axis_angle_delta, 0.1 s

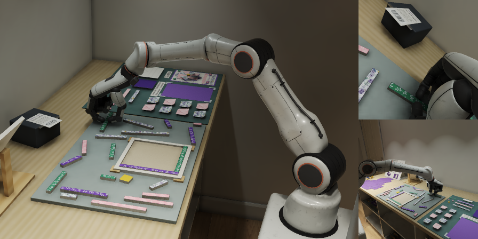R 799 -170 15, -1 0 -100, 98 22 -1, 0, tips 24 49 155, 26 79 157, 9 61 101, -14 57 90, -30 55 81. Base. Camera 101 1226 782, 26 -86 -43, -95 -32 6

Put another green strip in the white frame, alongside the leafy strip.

position: 0.0 0.0 0.4; thumb: 0.1 0.7 -0.3; index: 0.1 -0.5 -0.3; middle: 0.0 0.0 -0.5; ring: -0.1 0.0 -0.4; little: 0.1 0.1 -0.3
base: 0.0 0.0 0.0
